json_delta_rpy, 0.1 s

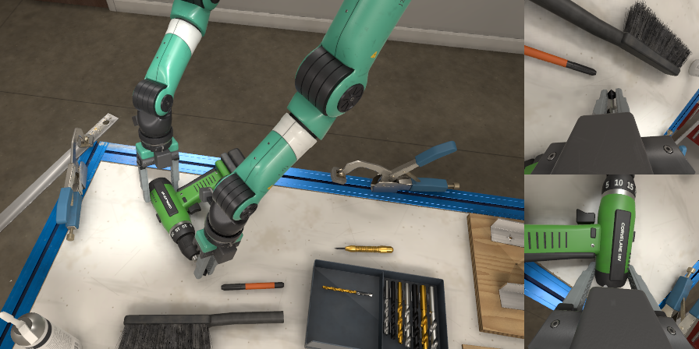R 225 -191 952, 31 5 -95, 80 -56 23, 57. L 352 -6 959, 28 -22 -94, 77 -54 35, 15. Base. Camera 591 239 1788, -50 -24 -83, -42 91 0

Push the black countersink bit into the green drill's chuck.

{"right": {"grip": 0.59}, "left": {"position": {"x": -1.4, "y": -2.0, "z": -0.1}, "grip": 0.00}}
